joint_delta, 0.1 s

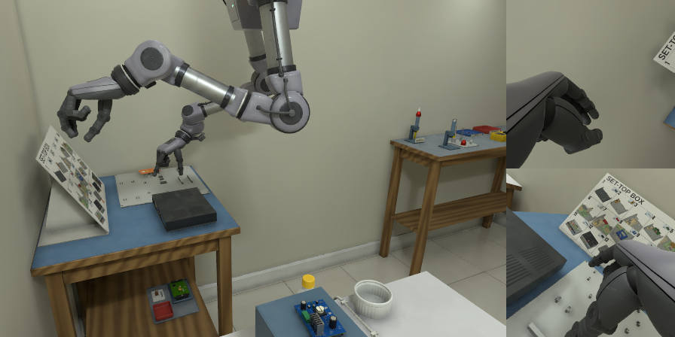R joints -23 7 96 53 -38 -58, 314 -206 81, 15 19 -97, 83 51 22, 70, tips 15 -11 123, 26 104 125, 5 44 74, -11 40 66, -27 37 60. L joints -15 10 132 0 -60 0, 437 314 372, 35 14 -93, -94 10 -33, 14, tips 15 -32 124, 22 -62 125, 5 -61 126, -11 -40 66, -27 -37 60. Torso joints 719. Base. Camera 188 1105 566, -14 -93 -34, -99 15 1

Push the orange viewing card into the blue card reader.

R488514502480592472499t500500500i500499500m500500500r500500500l500500500 L500499500499500499501t500501500i500500500m500500500r500500500l500500500 B500500500
